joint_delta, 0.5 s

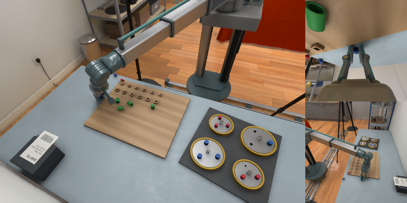R joints 19 88 271 272 -25 -88 92, 961 -423 19, -15 -39 -91, 94 -35 0, 15. Torso joints 628. Base. Camera 1369 97 633, -58 -32 -75, -41 91 -7

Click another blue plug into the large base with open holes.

R499516499499505482496485 B500500500
